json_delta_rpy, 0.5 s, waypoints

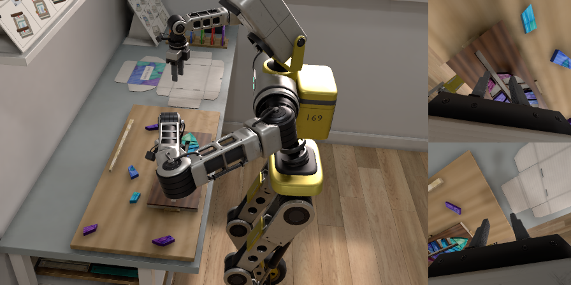R 389 -402 169, 0 0 -100, -29 -96 0, 45. L 351 99 81, -1 0 -100, 66 -75 0, 42. Base. Camera 180 1257 1097, 3 -80 -60, -100 -6 3

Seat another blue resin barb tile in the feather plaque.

{"right": {"position": {"x": 0.0, "y": 0.2, "z": 0.0}}, "left": {"position": {"x": 97.7, "y": 50.1, "z": -9.5}, "rotation": {"roll": 0.2, "pitch": 0.1, "yaw": -36.3}, "grip": 0.43}, "base": {"forward": -0.1, "left": 0.0, "turn_left": 0.0}}
